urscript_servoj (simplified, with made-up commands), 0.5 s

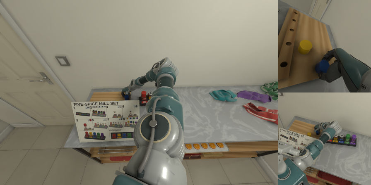R joints 70 87 -118 72 147 -11 -48, 402 -614 41, -1 2 -100, 98 -19 -1, 40, tips 15 17 125, 24 73 126, 6 72 126, -10 40 66, -22 39 59. Torso joints 846. Base. Head -70 45. Camera 80 -84 710, 24 -66 -71, -94 -34 0
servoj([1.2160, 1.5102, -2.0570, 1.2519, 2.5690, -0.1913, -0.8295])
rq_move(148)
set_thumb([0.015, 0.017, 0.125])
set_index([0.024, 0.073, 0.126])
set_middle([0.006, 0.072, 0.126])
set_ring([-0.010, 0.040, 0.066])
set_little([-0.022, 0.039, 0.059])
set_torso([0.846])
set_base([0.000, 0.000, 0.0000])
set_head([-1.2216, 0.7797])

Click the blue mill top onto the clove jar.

servoj([1.2422, 1.5227, -2.0669, 1.2643, 2.5009, -0.1987, -0.7696])
rq_move(200)
set_thumb([0.020, 0.065, 0.104])
set_index([0.021, 0.047, 0.117])
set_middle([0.005, 0.048, 0.116])
set_ring([-0.010, 0.040, 0.060])
set_little([-0.021, 0.039, 0.055])
set_head([-1.2205, 0.7796])
